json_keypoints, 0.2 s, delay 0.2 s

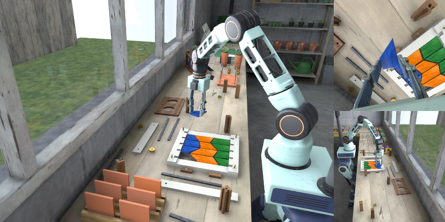R 410 -373 132, 1 -1 -100, -91 41 -1, 51. Base. Camera 246 835 708, 23 -87 -43, -96 -26 1
{"arm": {"points": [408.2, -371.8, 252.3, 441.8, -387.2, 132.8, 377.4, -358.1, 131.8]}, "base": [0.0, 0.0, 0.000]}

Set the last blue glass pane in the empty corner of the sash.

{"arm": {"points": [412.1, -259.0, 253.2, 430.8, -286.4, 133.3, 395.1, -231.1, 133.1]}, "base": [0.0, -0.2, 0.000]}
